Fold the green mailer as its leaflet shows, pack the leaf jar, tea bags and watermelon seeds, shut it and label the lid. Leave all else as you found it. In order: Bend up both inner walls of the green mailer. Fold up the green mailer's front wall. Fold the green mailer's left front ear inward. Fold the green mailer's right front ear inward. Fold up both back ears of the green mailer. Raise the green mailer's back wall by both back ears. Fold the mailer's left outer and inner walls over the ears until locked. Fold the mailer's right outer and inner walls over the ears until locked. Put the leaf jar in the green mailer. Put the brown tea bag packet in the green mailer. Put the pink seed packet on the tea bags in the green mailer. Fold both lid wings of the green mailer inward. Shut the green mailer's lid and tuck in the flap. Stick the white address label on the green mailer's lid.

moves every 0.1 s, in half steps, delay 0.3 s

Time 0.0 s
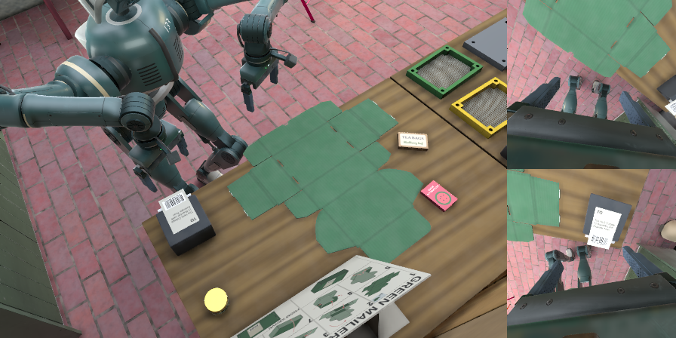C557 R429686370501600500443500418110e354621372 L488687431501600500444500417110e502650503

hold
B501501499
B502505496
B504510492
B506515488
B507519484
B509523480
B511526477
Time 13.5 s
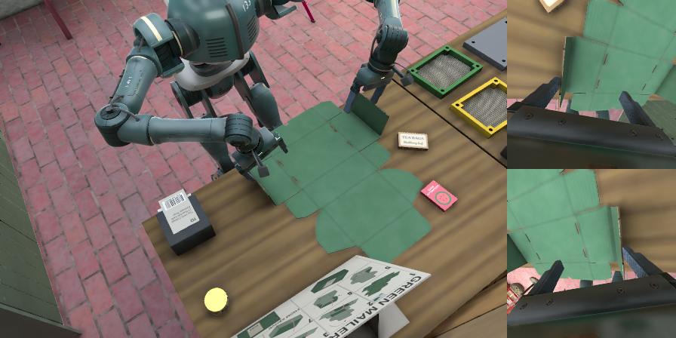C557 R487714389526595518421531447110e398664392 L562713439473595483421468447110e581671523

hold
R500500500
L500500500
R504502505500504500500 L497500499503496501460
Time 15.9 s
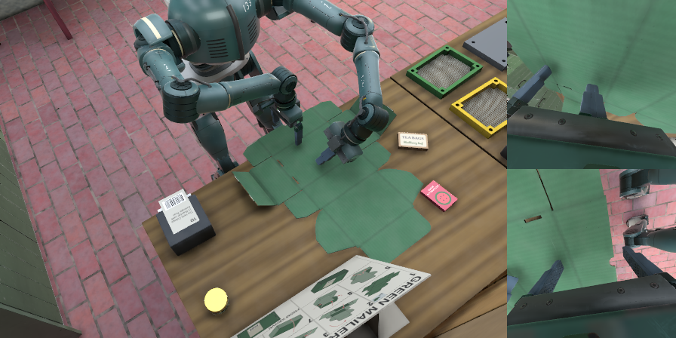C557 R504736434503600496444505583110e442655400 L526733401441581494541524412000e558682479

R511504485 L499532509
R514506480 L496532519
R513506478
R512504480 L496532519
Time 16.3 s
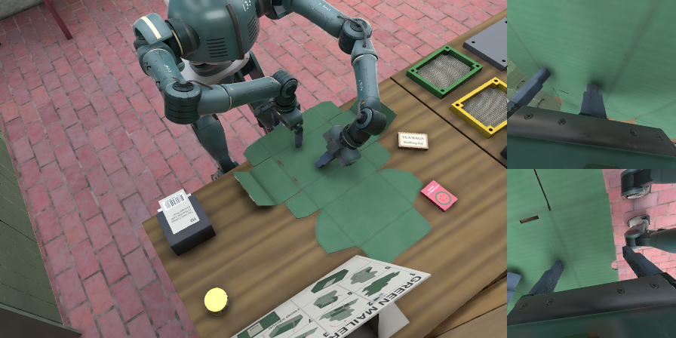C557 R504738433503600495444506583109e442657400 L526735401441580493541522411000e558683479

R511506483
R511506483
hold
hold
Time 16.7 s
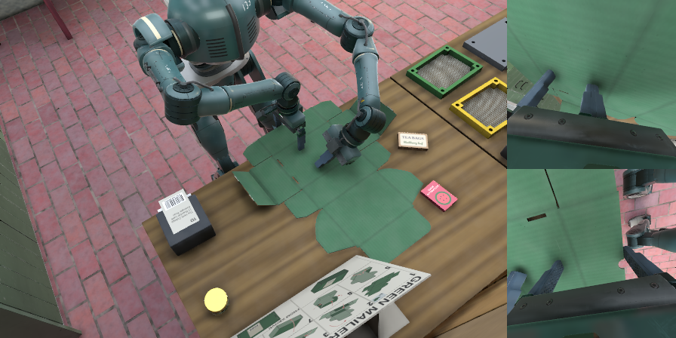C557 R506738431503600496444505583110e442657400 L526735401441580490542520411000e560683481

R510492481
R512478480497500499500
R514466480493500494500e493472503
R513460478488502490500
R514458475483502489500
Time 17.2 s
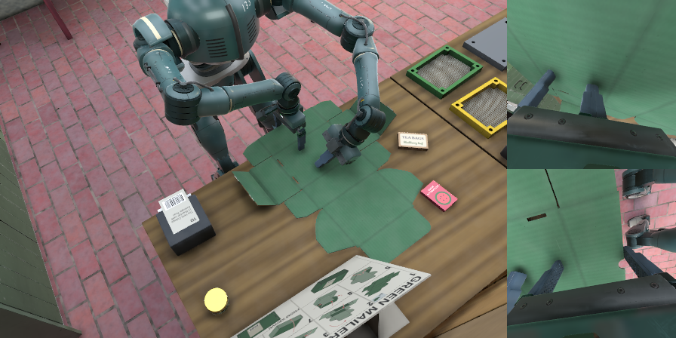C557 R506737431502600497444504583110e442657400 L526735401441580490542520411000e560683481

R516454475480502488500
R518450469479500484500
R520450469476500483488
R518454469474502482500
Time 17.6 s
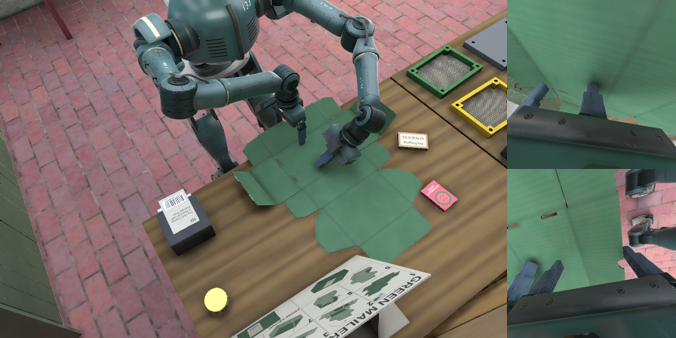C557 R507729430506599491444511582110e441650401 L526735401441580490542520411000e560683481

R516464475472502483474
R516474475475500486500
R518482474480500488478
R519494471488502492500
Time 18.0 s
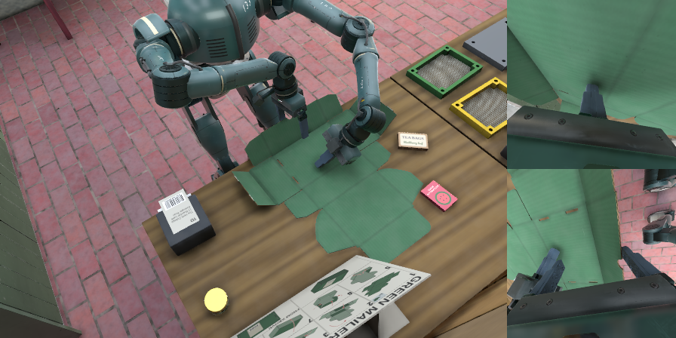C557 R509719425517596476447529580097e439642403 L526735401441580490542520411000e560683481

R520504469494500496480
R520516469
R518524469499500498480
R517528472
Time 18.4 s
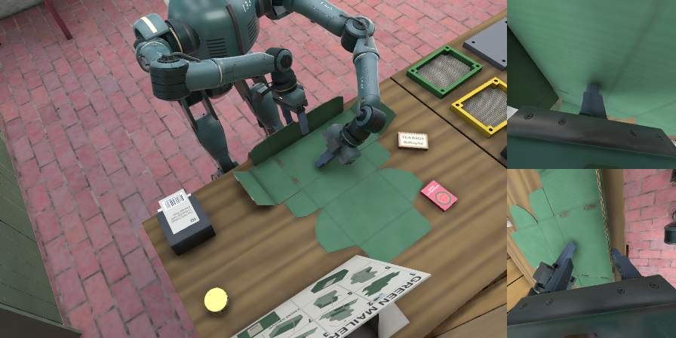C557 R513717421523591466449541576066e439641403 L526735402441580490542520411000e560683481

R518530474498502501484e511512500
R517534476
R514534480
R508526488
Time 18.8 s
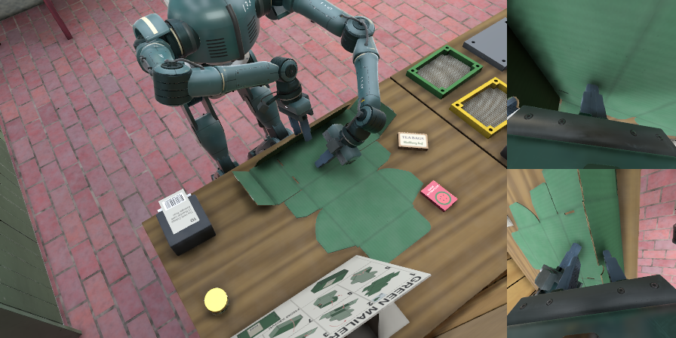C557 R516721415524591466449542576038e441645403 L526735402441580490542520411000e560683481

hold
hold
hold
hold
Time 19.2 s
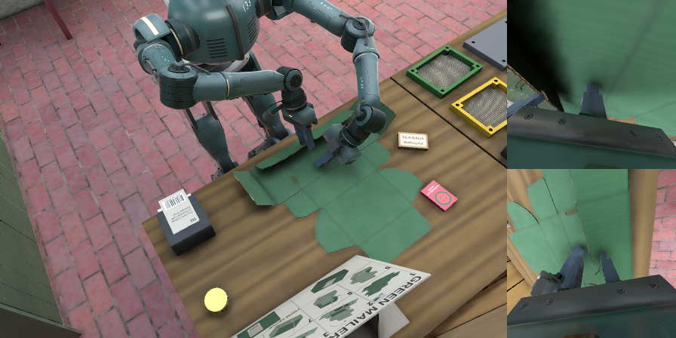C557 R518725412523591465450542575031e442647403 L526735402441580490542520411000e560683481

L497532514508502499500
hold
hold
hold
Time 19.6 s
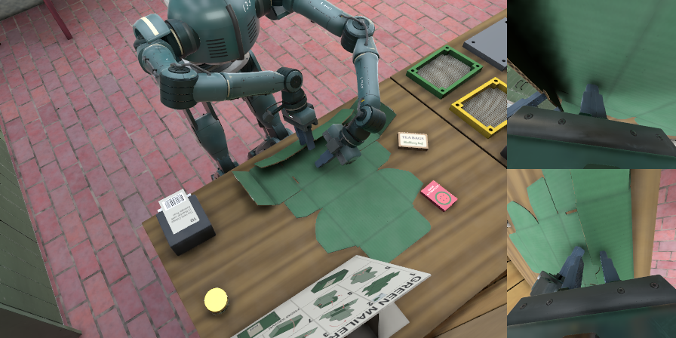C557 R518725412523591464450543575031e442647403 L526735402441580490542520411000e560683481

R494492511
R489474521
R486466525
R479472523505500502494
